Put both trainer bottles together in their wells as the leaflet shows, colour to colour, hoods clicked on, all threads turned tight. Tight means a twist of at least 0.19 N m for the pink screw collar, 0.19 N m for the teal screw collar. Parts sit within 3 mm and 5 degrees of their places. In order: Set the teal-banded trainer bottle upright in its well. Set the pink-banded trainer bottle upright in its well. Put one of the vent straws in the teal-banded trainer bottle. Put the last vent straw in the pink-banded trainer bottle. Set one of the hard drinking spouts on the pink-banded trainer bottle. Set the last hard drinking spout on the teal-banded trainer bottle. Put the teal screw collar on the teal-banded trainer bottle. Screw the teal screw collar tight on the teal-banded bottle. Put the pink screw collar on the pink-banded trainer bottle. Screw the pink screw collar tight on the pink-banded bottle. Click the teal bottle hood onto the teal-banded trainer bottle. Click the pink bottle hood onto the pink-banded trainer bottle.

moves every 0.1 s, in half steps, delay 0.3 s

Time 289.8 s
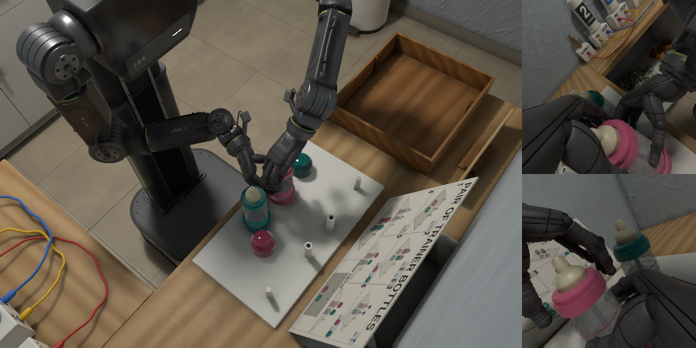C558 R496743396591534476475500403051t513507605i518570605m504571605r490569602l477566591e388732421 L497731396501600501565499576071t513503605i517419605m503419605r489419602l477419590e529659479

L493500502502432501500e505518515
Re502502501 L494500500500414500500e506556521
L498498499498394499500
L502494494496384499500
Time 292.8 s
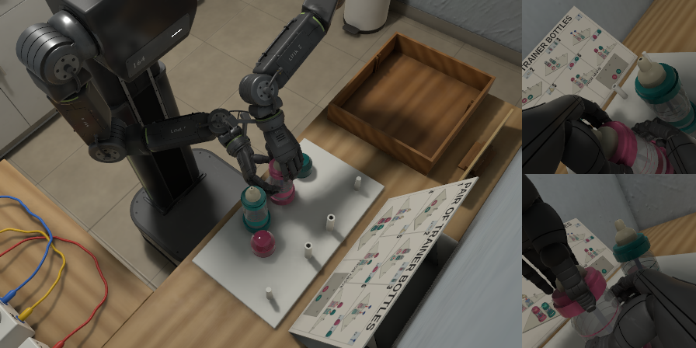C558 R496743396591534476475500403051t513507605i518570605m503571605r490569602l477566591e388732422 L496731395500600500454500589052t513493605i517429605m503428605r489434602l477433592e528665477

L499500504499606502500
L502498501499586502500
L504498498497556500500
L501498498
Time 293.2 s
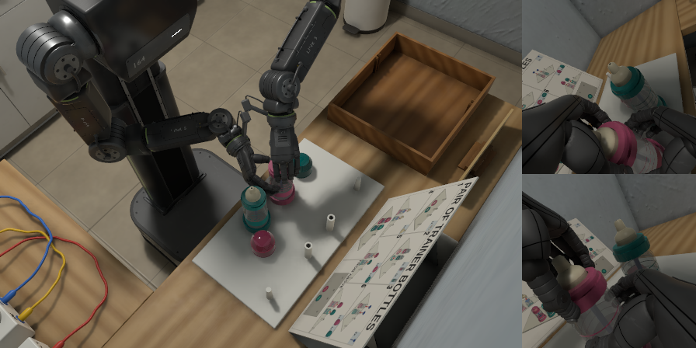C558 R496743396591534476475500403051t513507605i518570605m503571605r490569602l477566591e388732422 L496731396500600502514498599052t513493605i517429605m503428605r489434602l477433592e529653479

hold
hold
L497498500500502500500
Lt498481498i500511500
